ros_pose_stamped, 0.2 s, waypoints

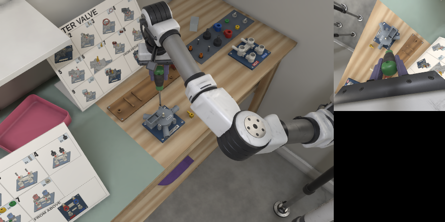R 731 229 228, -2 2 -100, 67 74 0, 31. Base. Camera 299 631 931, 38 -39 -84, -71 -70 0
pose: {position: {x: 0.7313, y: 0.2294, z: 0.2276}, orientation: {x: -0.361, y: -0.932, z: -0.004, w: 0.011}}
gripper: {position: 0.0314}
base: {forward: 0.0000, left: 0.0000, turn_left: 0.000}

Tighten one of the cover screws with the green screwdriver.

pose: {position: {x: 0.7306, y: 0.2287, z: 0.2226}, orientation: {x: -0.361, y: -0.932, z: -0.004, w: 0.011}}
gripper: {position: 0.0217}
